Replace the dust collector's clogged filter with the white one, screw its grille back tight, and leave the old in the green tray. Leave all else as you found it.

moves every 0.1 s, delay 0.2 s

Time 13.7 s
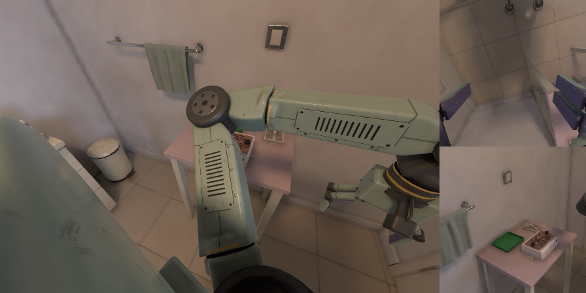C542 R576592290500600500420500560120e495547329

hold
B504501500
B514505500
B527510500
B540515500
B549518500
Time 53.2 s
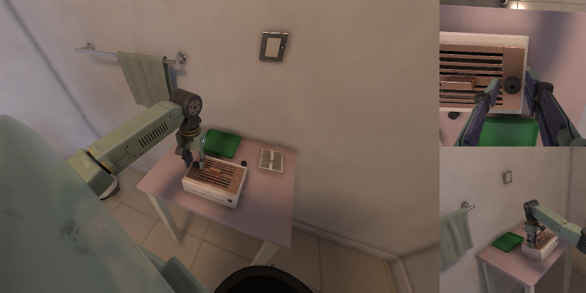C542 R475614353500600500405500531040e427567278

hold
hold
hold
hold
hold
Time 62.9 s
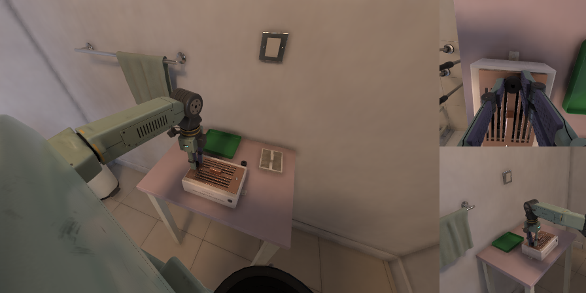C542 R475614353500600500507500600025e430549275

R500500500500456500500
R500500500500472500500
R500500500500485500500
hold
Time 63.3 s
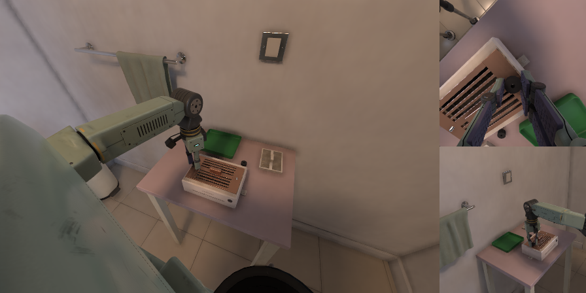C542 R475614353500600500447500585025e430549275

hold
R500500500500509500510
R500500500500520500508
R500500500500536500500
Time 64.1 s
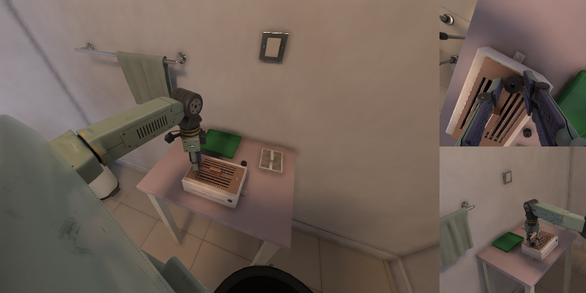C542 R475614353500600500500500600033e429552275

R500501500500560500500
R500500500500559500500
R500500500500559500500
R500500500500558501500
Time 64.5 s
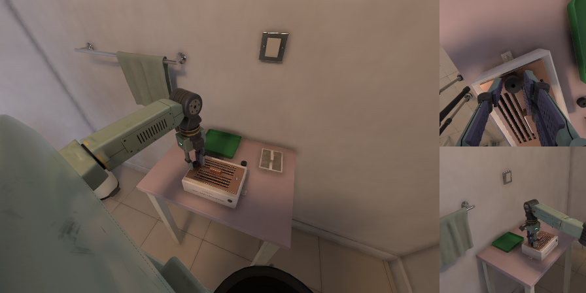C542 R475614353500600500578499562033e428559276

R500500500500559501500
R500500500500559500500
R500501500500560500500
R500500500500560500500e500500500
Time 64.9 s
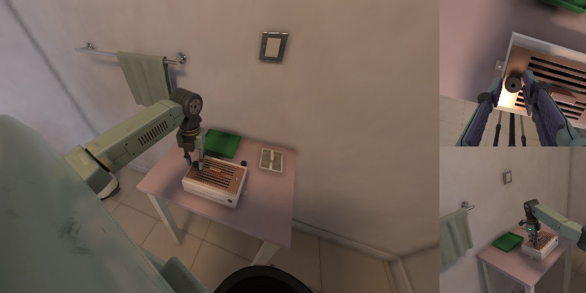C542 R475614353500600500598500479033e427564277

R501500500500559500500
R500500500500560500500
R500500500500558500500e500504501
R500500500500559500500e501492499
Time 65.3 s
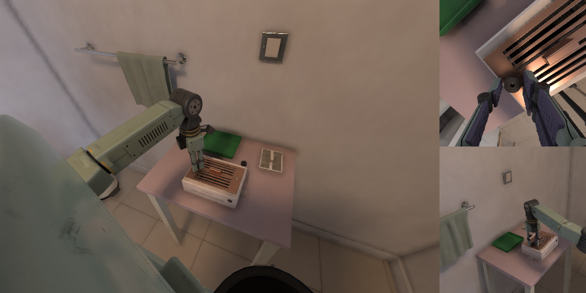C542 R475614353500600500534500406033e427568278

R500500500500560500500
R500500500500560500500e500502501
R500500500500559500500
R500500500500559500500e501494500
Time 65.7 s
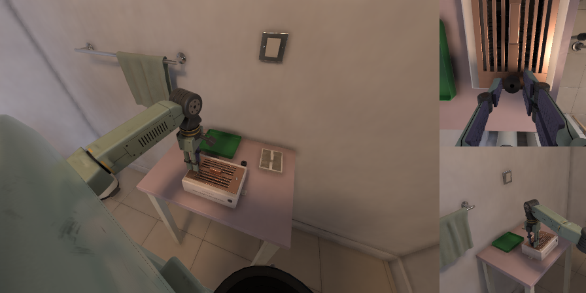C542 R475614353501600500458500409033e427566278

R500500500500560500500
R499500500500559501500
R500500500500557500500
R500500500500545500500
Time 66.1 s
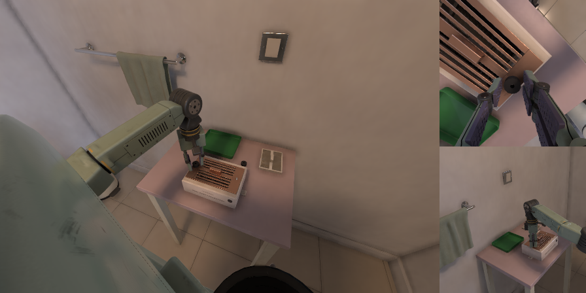C542 R475614353500600500403500476033e427566278

R500500500500528500500
R500500500500514500500
hold
hold
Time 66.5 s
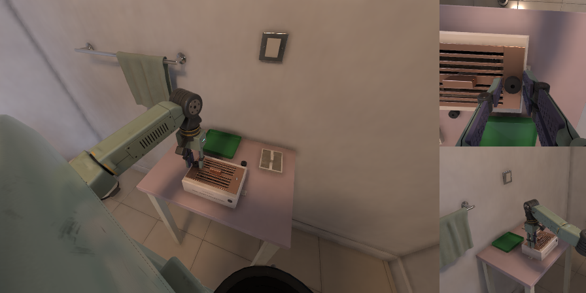C542 R475614353500600500406500534033e427570279

R500500500500491500489
R500500500500480500500
R500500500500463500500
R500500500500449500500e501488498
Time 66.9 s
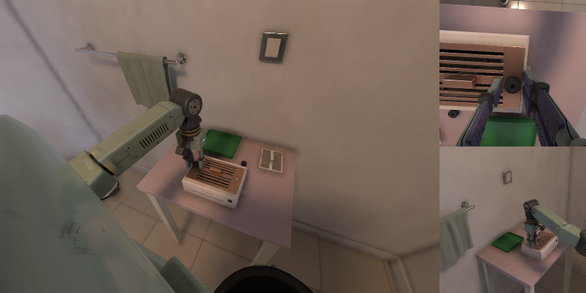C542 R475614353500600500403500526031e427570278

R499500500500441500500
R499500500500440500500
R499499500500441500500
R499499500500441500500
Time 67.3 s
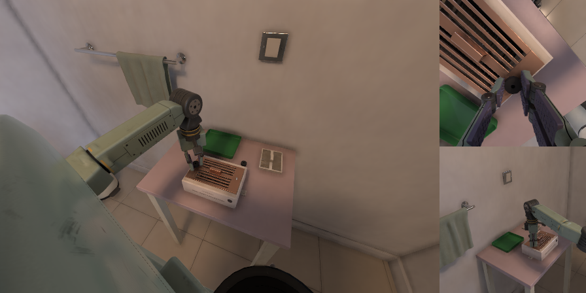C542 R475614353501600500412501452025e427565277

R499499500500440500500
R499499500499439500500
R499499499499440500500
R499499499500440501500
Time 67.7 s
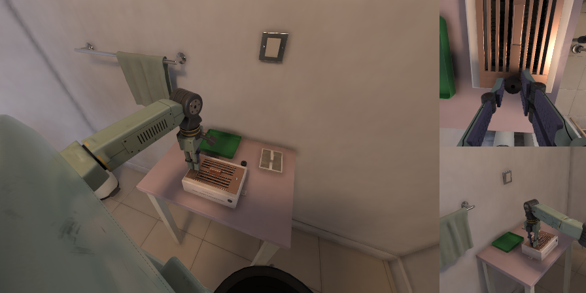C542 R476614353501600500482500402025e427560276

R499499499500439501500
R499499499500440500500
R499499499500440500500e504486497
R499499499499441500500e501496499
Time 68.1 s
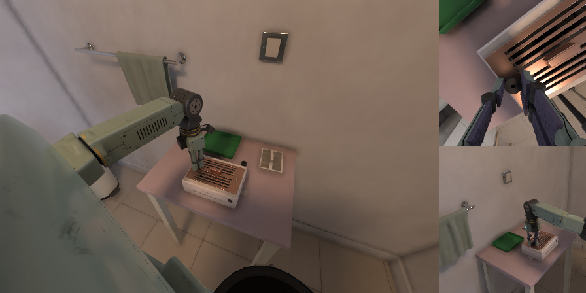C542 R475614353500600501566500425025e429554275

R500499499499440500500
R500498499500441500500e500499500
R500498499500440500500e500500500
R500498499500442500500e500501500
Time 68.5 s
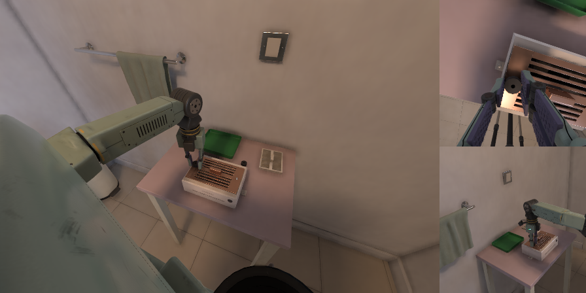C542 R475614353500600500600500505025e430550275

R500498499500441500500e500501500
R500498499500440500500
R500498499500441500500e500500501
R501498500500441500500
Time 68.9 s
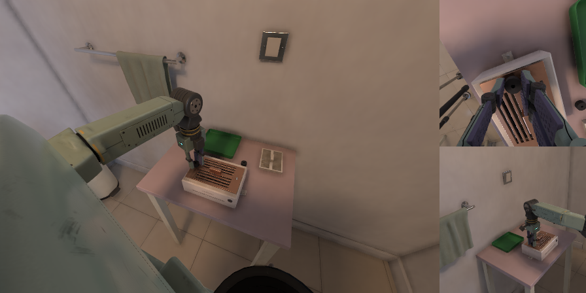C542 R475613353500600500549500587025e430549274

R501498500500440499500e502493499
R500498500500444500500e500502501
R500498500500456500500
R500498500500470500500
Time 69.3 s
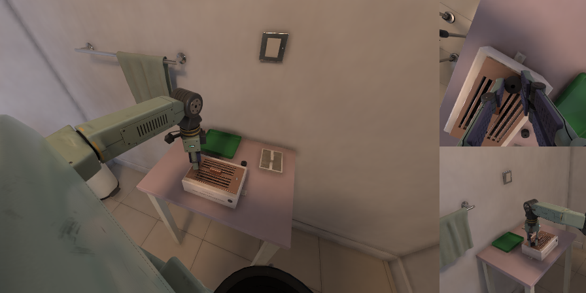C542 R475613353500600500465500594025e430549275

R500498500500485500500
R500498500500495500500
hold
hold
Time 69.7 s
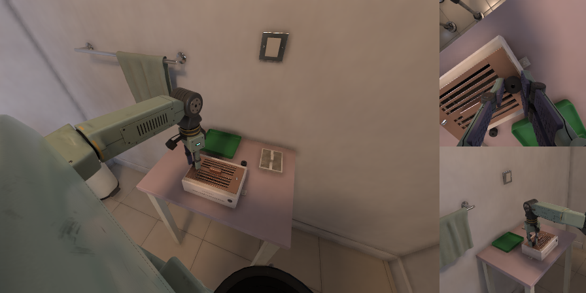C542 R475613353500600499440500580025e431548275

R500498500501509500510
R500498500501520500508e497509501
R500498500500537500500
R500500500499551500500
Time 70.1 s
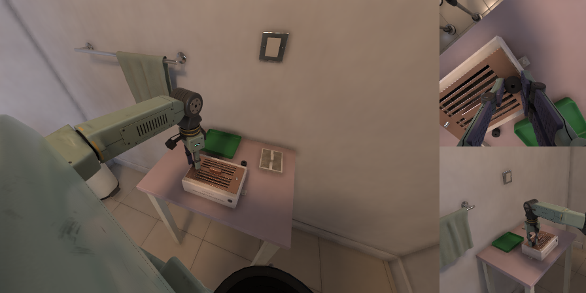C542 R475613353500600500448500585027e431548274

R500501500500558500500
R500501500500559500500
R500501500500559500500
R500500500500558500500
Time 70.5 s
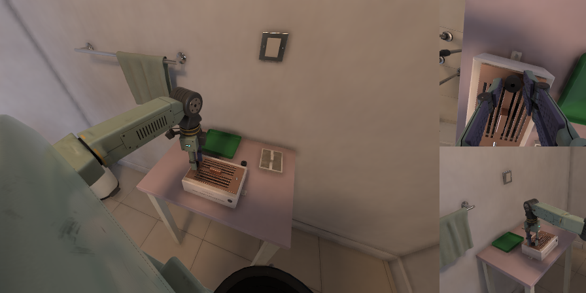C542 R475613353500600500522500598034e429554275

R500500500500558500500
R500501500500560500500e498517504
R500501500500560500500
R500500500500558501500
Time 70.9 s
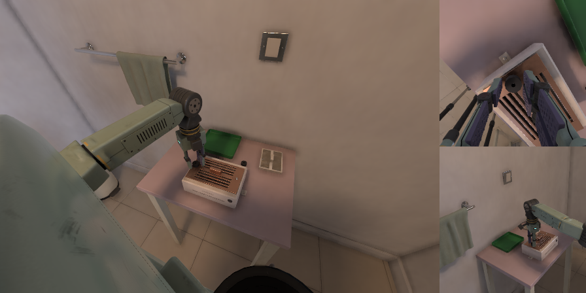C542 R475613353500600500590500544034e428560276

R501500500500559500500
R501500500500559500500e500502501
R500500500500560500500e500494498
R499500500500559500500
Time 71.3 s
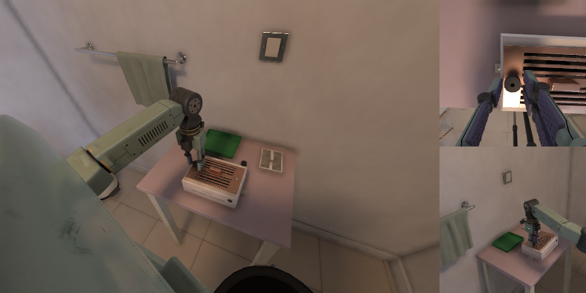C542 R475613353501600500591500458034e427566278

R500500500500559500500
R500501500500559500500e500497499
R500501500500559500500
R500500500500560500500
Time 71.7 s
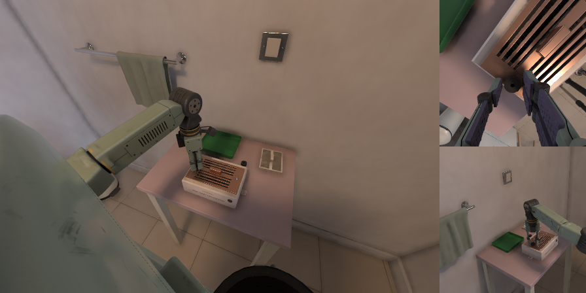C542 R475613353501600500524500403034e427567278

R500500500500560500500
R500500500500559500500e501493499
R500500500500559500500e501489498
R499500500500559500500
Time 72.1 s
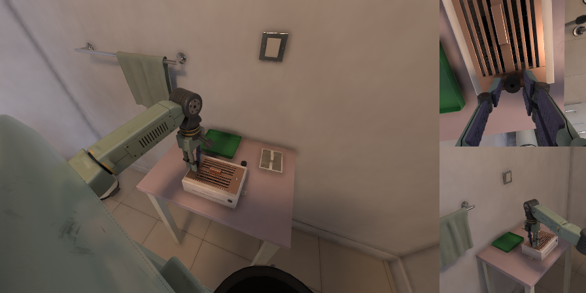C542 R475614353500600500439500421034e427568278

R500500500500559500500
R500500500500558500500
R500500500500544500500
R500500500500529500500
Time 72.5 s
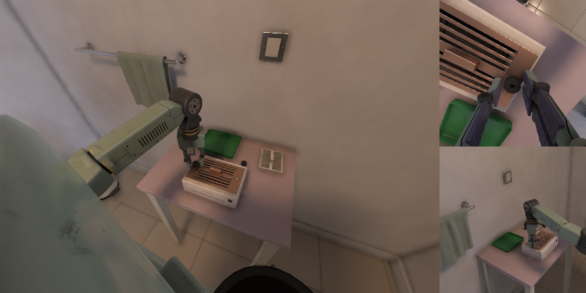C542 R475613353500600500400500498034e427567278

R500500500500514501500
R500500500500505501500
hold
hold
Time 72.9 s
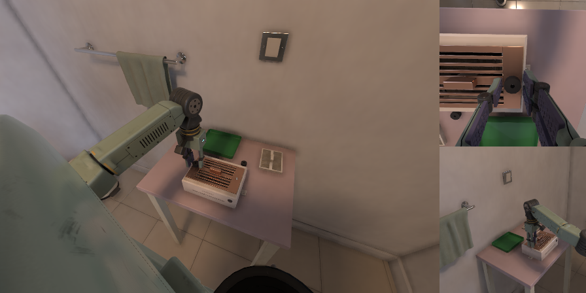C542 R475613353500600500406500535034e427570279

R500500500500491500489
R500500500500480500500
R500500500500463500500
R500500500500449500500
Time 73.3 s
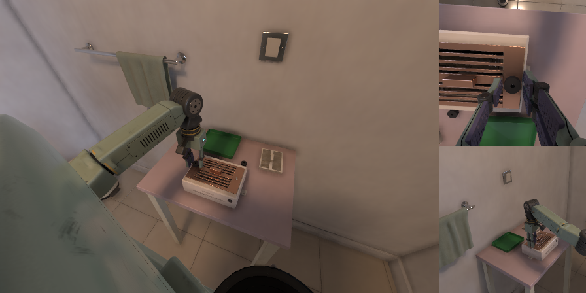C542 R475613353500600500403500526031e427569279

R500500500500442500500
R499500500500441500500
R499500500500442500500
R499499500500441500500
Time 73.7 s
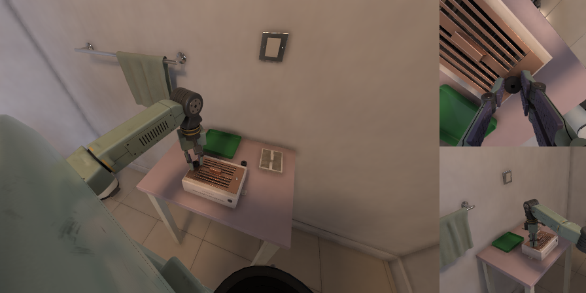C542 R475613353500600499412500452026e427566278

R499499500500441500500
R499499500500440501500
R499499500500441501500
R499499499500441501500
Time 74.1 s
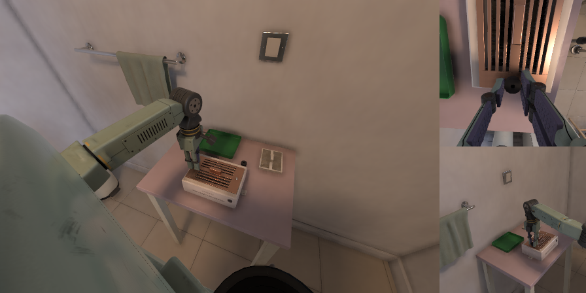C542 R475613353501600500494500400026e428559277

R499499499500441500500
R499499499500441500500
R499499499500440501500
R499499499500441501500e503488498
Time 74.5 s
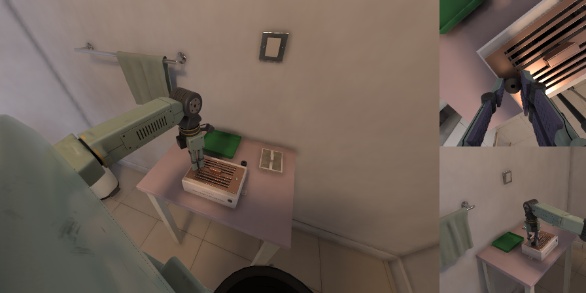C542 R475613353501600500574499433026e429553275

R500499499500442501500e501495499
R500499499500441500500e501497500
R500498499500440500500e500501500
R500498499500441500500
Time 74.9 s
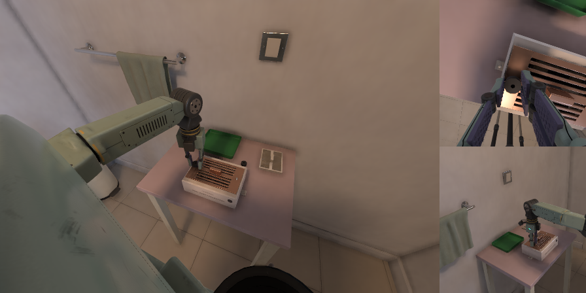C542 R475613353500600500600500505026e430550275

R500498499500441500500e499504501
R500498499500440500500
R500498499500440500500e501498500
R500498499500440500500e500501501
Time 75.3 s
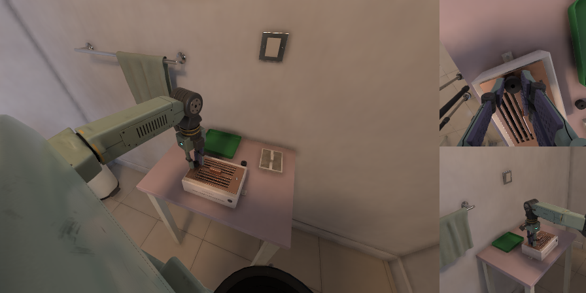C542 R475613353500600500550500587026e430550274

R500498500500442499500
R500498500500443499500
R500498500500455500500e503492499
R500498500500471501500e498507502
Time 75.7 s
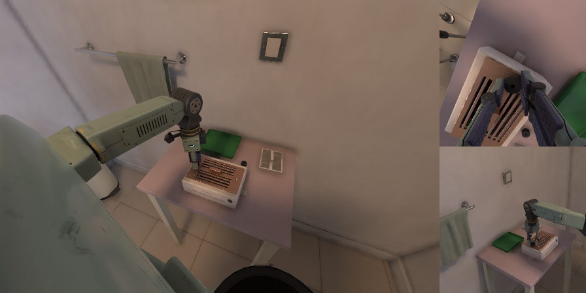C542 R475613353500600500475500597026e430549274

R500498500500485500500
hold
hold
R500498500500509500510
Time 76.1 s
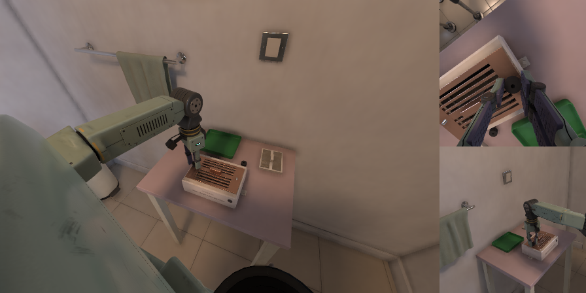C542 R475613353500600500440500580026e430549275

R500498500500520500507
R500498500500537500500e496513502
R500500500500552500500
R500502500500558500500
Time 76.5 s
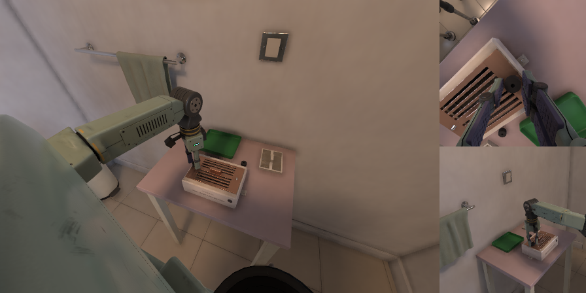C542 R475613353500600500459500591032e430550275

R500501500500558500500
R500500500500559500500
R500500500500558500500
R500501500500559500500
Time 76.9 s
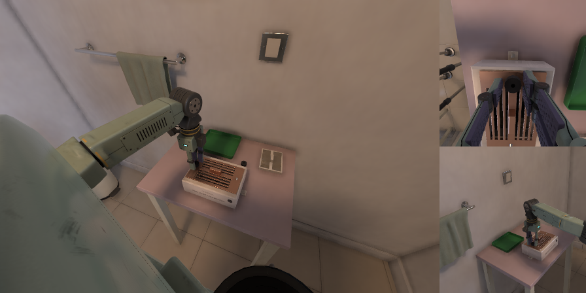C542 R475613353500600500543500590033e428557276

R500501500500559501500e499516505
R501500500500559501500
R501500500500559500500
R500500500500559500500e500503501
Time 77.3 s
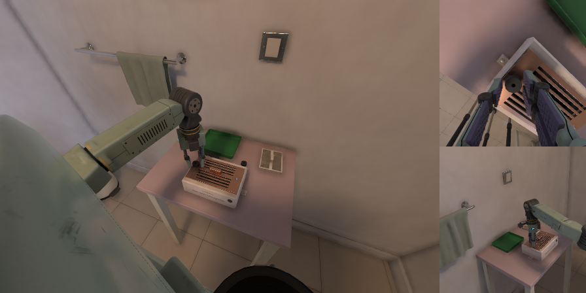C542 R475613353500600500597500523033e427563277

R500501500500559500500e500495498
R500500500500559500500
R500500500500559500500
R500500500500560500500e500502501
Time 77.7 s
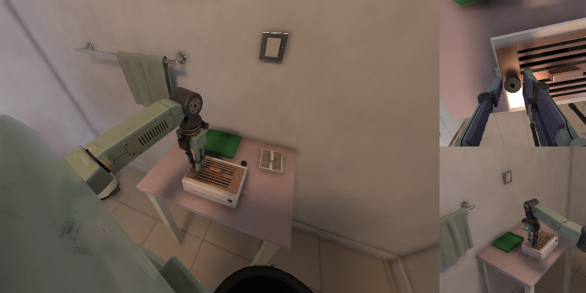C542 R475613353500600500579500438033e427565278

R500501500500560500500e501492499
R499500500500559500500
R500500500500559500500
R500500500500560500500e501498501
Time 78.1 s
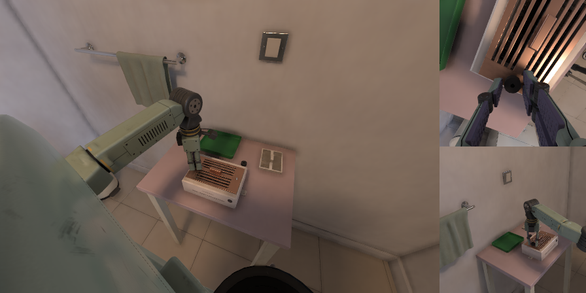C542 R475613353500600500501500400033e427565278

R500501500500559500500e501492499
R500500500500559500500
R500500500500560500500
R500500500500561500500
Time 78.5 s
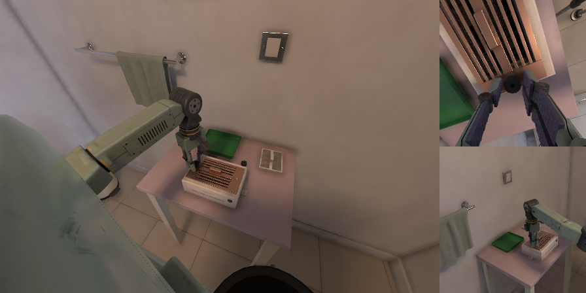C542 R475613353500600500423500436033e427565278

R500500500500558500500
R500500500500544500500
R500500500500529501500
R500500500500515501500
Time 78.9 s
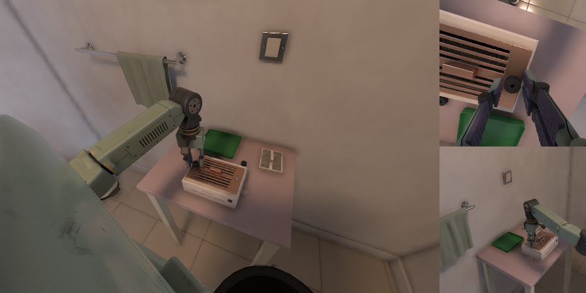C542 R475613353501600500401501517033e427569279

hold
hold
R500500500500491500490
R500500500500480500500e500492498
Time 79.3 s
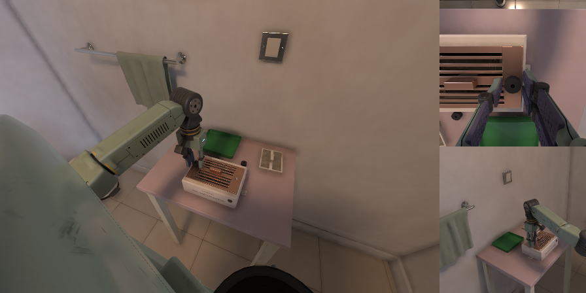C542 R475613353500600500407500536033e427570279

R500500500500465500500e501476494
R500500500500453500500
R499499500500446500500
R499499500500445500500
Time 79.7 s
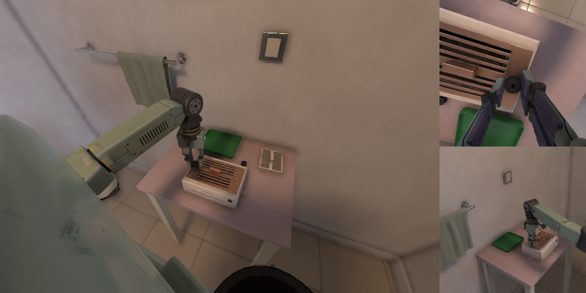C542 R475613353500600500400500498026e427565278

R499499500500446500500
R499499500500446500500
R499499499500445500500
R499499499500446501500e502490498
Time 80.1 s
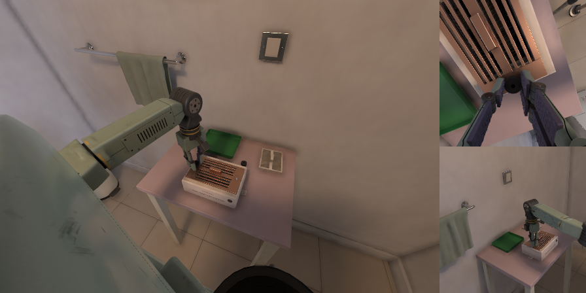C542 R475613353501600500434500425025e428560277

R499499499500445501500
R499498499500445500500
R499498499500446500500
R500498499500446500500
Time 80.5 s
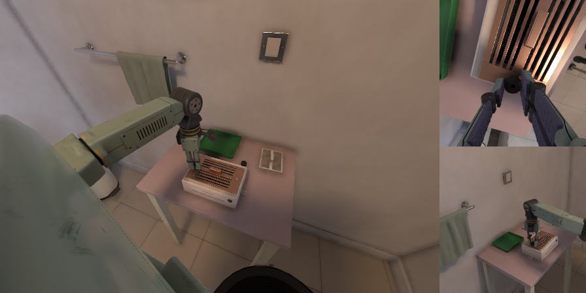C542 R475613353501600500520500402025e429553275

R500498499500446500500e503489498
R500498499500446500500e501496499
R500498499500446500500e499504501
R500498499499447500500
